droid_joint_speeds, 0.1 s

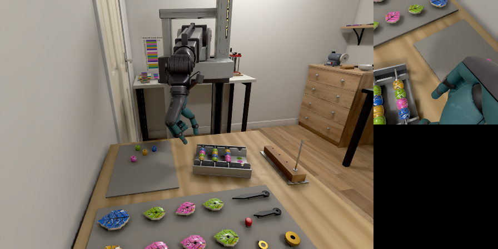R joints 5 81 76 0 -59 53, 674 -25 78, 0 48 -88, 60 -70 -38, 18, tips 15 20 122, 15 69 123, 7 36 87, -9 31 79, -18 32 71. Torso joints 683. Camera 1247 -14 372, -92 -3 -40, -2 100 -2

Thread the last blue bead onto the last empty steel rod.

[0.36, -0.12, -0.051, 0.59, 0.34, -1.08, 0.85, 0.000, 0.000, 0.000, -0.005, 0.037, 0.004, -0.010, 0.005, 0.011, 0.000, 0.000, 0.000, 0.000, 0.000, 0.000, 0.000]
